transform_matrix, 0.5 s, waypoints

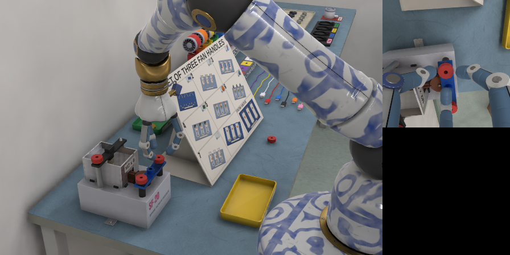R 544 -34 151, -1 -2 -100, -91 42 0, 33, tips 0 -24 146, 21 12 146, -21 12 147. Base. Camera -33 666 714, 50 -72 -49, -82 -57 0
matrix: -0.417 -0.909 -0.009 0.544 -0.909 0.417 -0.017 -0.034 0.019 0.001 -1.000 0.151; gripper: 0.033; thumb: 0.000 -0.024 0.146; index: 0.021 0.012 0.146; middle: -0.021 0.012 0.147
base: 0.000 0.000 0.000

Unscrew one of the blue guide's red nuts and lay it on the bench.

matrix: -0.414 -0.910 -0.007 0.544 -0.910 0.414 -0.014 -0.036 0.016 0.001 -1.000 0.129; gripper: 0.032; thumb: 0.000 -0.024 0.147; middle: -0.022 0.012 0.147
